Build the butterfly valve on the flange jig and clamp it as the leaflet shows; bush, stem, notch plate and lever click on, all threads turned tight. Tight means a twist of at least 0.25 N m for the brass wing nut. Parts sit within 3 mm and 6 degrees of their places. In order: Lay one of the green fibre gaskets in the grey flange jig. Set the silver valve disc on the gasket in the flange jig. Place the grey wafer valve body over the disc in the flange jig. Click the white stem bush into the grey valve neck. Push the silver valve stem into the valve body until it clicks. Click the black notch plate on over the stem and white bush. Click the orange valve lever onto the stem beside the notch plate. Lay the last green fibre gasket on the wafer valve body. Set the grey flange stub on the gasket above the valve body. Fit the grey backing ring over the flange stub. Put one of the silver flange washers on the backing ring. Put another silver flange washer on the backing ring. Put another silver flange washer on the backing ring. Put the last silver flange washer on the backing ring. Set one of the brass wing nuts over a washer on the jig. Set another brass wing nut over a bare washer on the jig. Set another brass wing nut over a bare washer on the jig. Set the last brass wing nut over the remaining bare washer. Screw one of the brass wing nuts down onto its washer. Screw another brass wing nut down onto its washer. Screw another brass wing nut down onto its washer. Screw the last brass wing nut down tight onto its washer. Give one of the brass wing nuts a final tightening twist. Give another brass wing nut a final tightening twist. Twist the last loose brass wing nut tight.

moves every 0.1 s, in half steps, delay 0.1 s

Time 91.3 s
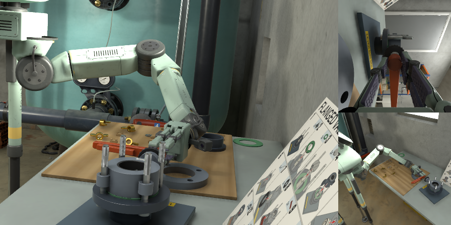C512 R503570484471500404500400500028e490531618

R497500488
R497500488
R498500490
R498500490
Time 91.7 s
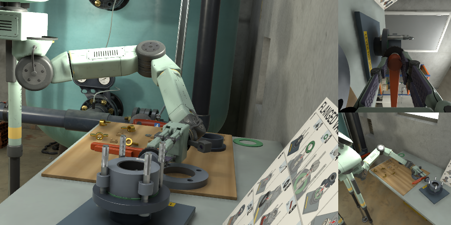C512 R503570481471500404500400500028e490532616

R497500488500502500500
R498500490
hold
R497500497
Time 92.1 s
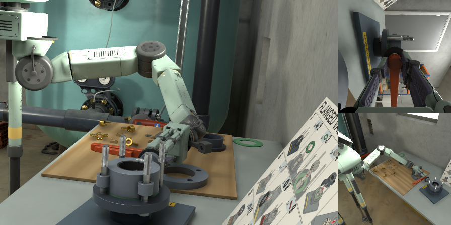C512 R503570480470500405500400500028e491532615

R498500499
R499500502
R499500504
hold
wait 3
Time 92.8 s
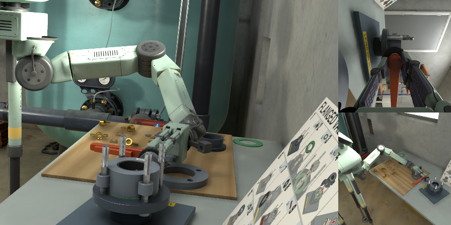C512 R503570481470500405500400500028e490532616

hold
R500500502500500500514
hold
hold
hold
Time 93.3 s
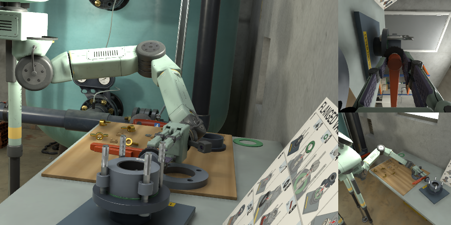C512 R503570481470500404500400500039e490532616

hold
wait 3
R510496522500498502500
R520484547500494506540
R537456565496484517540
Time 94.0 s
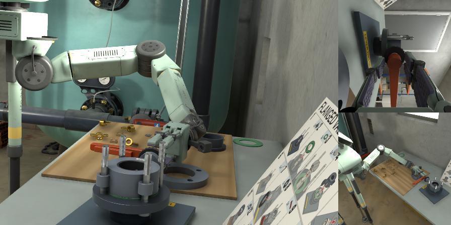C512 R503569482471500404501400500042e490531617

R549430572491474529540e473496591
R561418577483464539540
R569416584476456545540
R575426584472454544540
